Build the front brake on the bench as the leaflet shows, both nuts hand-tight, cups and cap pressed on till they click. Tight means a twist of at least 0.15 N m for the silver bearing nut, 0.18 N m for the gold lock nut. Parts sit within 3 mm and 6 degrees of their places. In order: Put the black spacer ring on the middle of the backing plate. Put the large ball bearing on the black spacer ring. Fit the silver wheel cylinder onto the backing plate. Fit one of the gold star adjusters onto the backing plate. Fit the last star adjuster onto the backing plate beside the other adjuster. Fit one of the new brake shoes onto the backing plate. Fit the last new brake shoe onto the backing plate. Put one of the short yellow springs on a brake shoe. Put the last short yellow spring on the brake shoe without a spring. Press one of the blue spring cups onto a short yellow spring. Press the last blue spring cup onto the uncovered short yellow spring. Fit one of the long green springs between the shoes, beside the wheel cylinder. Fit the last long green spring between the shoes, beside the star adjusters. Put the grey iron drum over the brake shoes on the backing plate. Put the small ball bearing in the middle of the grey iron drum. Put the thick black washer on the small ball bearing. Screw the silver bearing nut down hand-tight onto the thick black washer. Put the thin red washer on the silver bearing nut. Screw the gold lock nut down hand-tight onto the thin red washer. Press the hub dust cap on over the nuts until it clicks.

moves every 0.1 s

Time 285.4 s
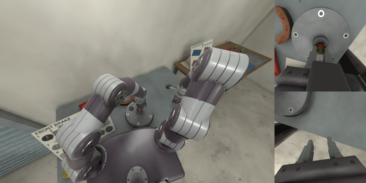C554 R567651326500600500552500586042e550536290 L505668326500600502554501416023e478556289

L500499499500560502500
L500499499501560502500
L500499499501560501500
L500499498500560501500
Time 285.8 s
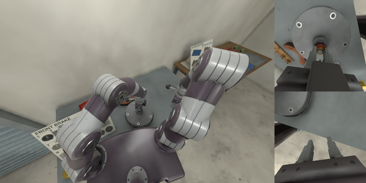C554 R567651326500600500552500586042e549536290 L504668326499600502470502405023e479557289

L500499498500560501500
L500499498500561501500
L500499498500561501500
L500499498500560502500
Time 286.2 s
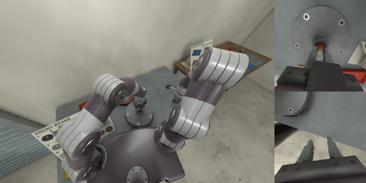C554 R567651326500600500552500586042e549536290 L505668326500600502412501452023e478556289

L500499498500559502500
L500499498500556501500
L499499498500535501500
L499499498500514500500
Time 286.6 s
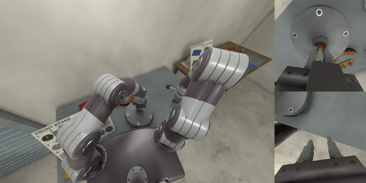C554 R567651326500600500552500586042e549536290 L505668326500600502405499531023e479557289

hold
hold
L499499498500500500514
L499499498500500500509
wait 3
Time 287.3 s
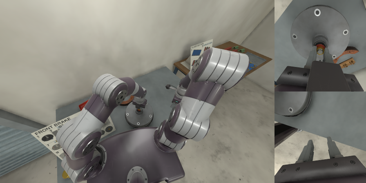C554 R567651326500600500552500586042e549536290 L504668326500600502407499536023e478556289

hold
L500499499500495500500
L500499499500475500500
L499499499500454499500
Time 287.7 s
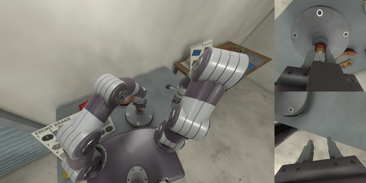C554 R567651326500600500552500586042e549536290 L505668326499600502402499522032e479557289

L499500499501443499500
L499500499501441499500
L499499499500440498500
L499499499500439498500
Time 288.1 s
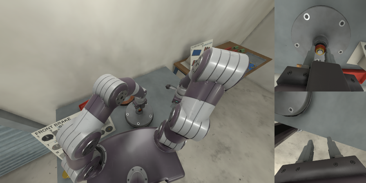C554 R567651326500600500552500586042e549536290 L504668326500600502419501441032e478557289

L499499499500440499500
L500499499500441499500
L500499498500440498500
L499499498500440498500
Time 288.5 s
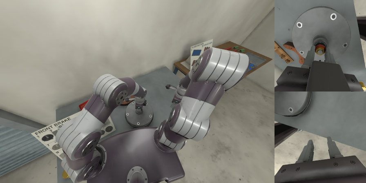C554 R567651326500600500552500586042e549536290 L505668326499600502482502402032e478557289

L499499499500440499500
L499500499500440499500
L499500499500441498500
L499499499500440498500
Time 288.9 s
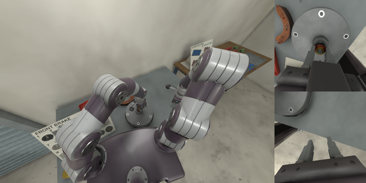C554 R567651326500600500552500586042e549536290 L505668326500600502572502430032e478557289

L499499499500440498500
L499499499500441499500
L499499499500441499500
L500499499500440498500
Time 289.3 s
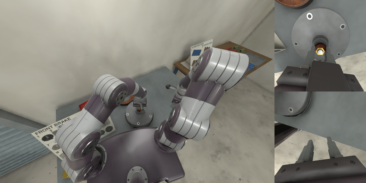C554 R567651326500600500552500586042e549536290 L504668326499600502600501510032e478557289

L500499499500440498500
L499499499500440498500
L499500499500439499500
L499500499500440499500
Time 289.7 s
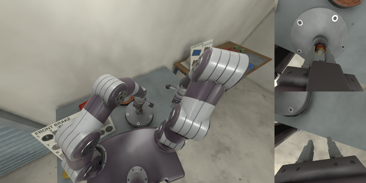C554 R567651326500600500552500586042e549536290 L504668326500600502556499583032e478557289

L499499499501440499500
L499499499501445498477
L500499498500464499500
L499499499500486500500
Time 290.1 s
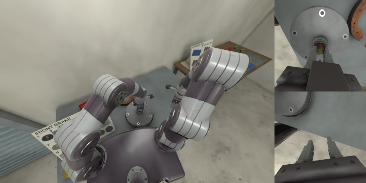C554 R567651326500600500552500586042e549536290 L505668326500600502486498599023e478557289

hold
L499499498500504500500
L499499498500525500500
L499499498500547501500
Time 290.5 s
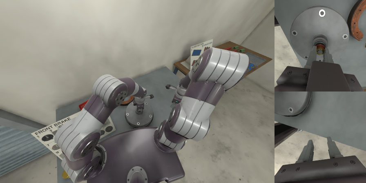C554 R567651326500600500552500586042e549536290 L504668326500600502489498599023e478557289

L499499499500558501500
L499499499500559501500
L499499499500560502500
L499499499501560502500
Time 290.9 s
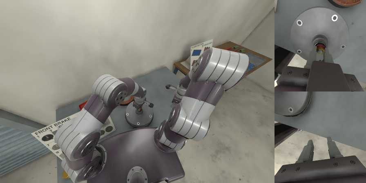C554 R567651326500600500552500586042e549536290 L505668326500600502573499568023e478557289

L499499499500560502500
L499499499500559501500
L499499499500560501500
L499499499500560502500
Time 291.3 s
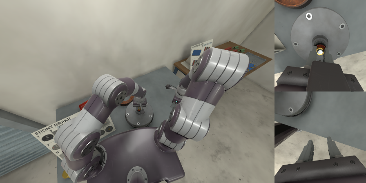C554 R567651326500600500552500586042e549536290 L505668326501600502599500487023e478557289

L499499499500560502500
L499499499501560502500
L500499499501561502500
L500499499501560502500
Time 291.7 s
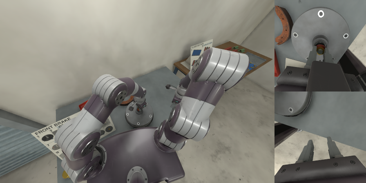C554 R567651326500600500552500586042e549536290 L505668326500600501553501416023e478557289

L500499499501560502500
L500499499501560502500
L500499499501560502500
L500499499500560501500
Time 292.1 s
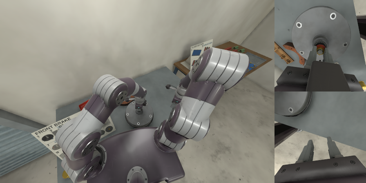C554 R567651326500600500552500586042e549536290 L505668326499600502470502405023e479557289

L500499498500560501500
L500499498500560501500
L499499498500560501500
L499499498500560501500
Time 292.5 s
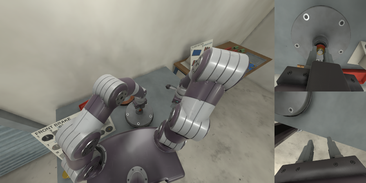C554 R567651326500600500552500586042e550536290 L505668326500600502412501452023e478557289

L499499498500560502500
L499499498501556502500
L499499499501536501500
L499499499500515500500
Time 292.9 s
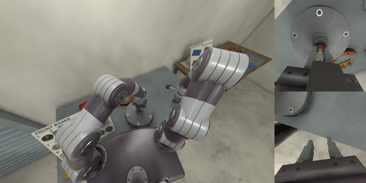C554 R567651326500600500552500586042e549536290 L504669326500600502406499533023e478557289

hold
hold
L500499499500501500515
L500499499500500500509
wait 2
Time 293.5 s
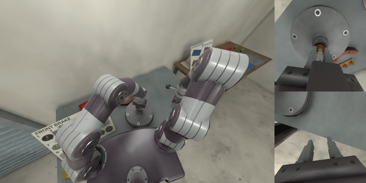C554 R567651326500600500552500586042e549536290 L505669326500600502406499535023e478557289

hold
hold
L499499498500497500500
L498499498500481500500
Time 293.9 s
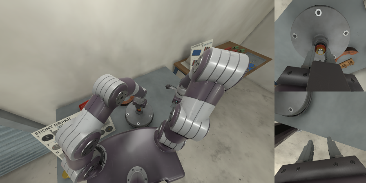C554 R567651326500600500552500586042e549536290 L505668326500600502406499534032e478557289

L498500499500464499500
L499500499500454499500
L500499499500452499500
L500499499500452499500
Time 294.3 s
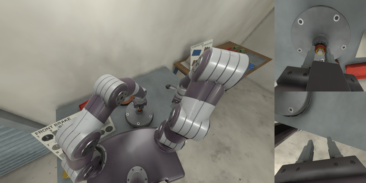C554 R567651326500600500552500586042e549536290 L505668326499600502406500466032e478557289

L499499499500455499477
L499499499500472499500
L499499499
hold
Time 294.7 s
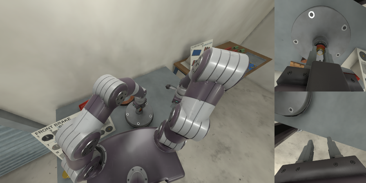C554 R567651326500600500552500586042e549536290 L505668326500600502423501437023e478557289

L499499499500503500500
L499499499500516500500
L499499499500529501500
L499499499501530501500
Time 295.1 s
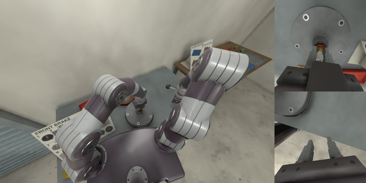C554 R567651326500600500552500586042e549536290 L505669326500600502412500453023e478557289

L499499499501524501500
L499499499500521501500
L499499499500519501500
L499499499500513500500
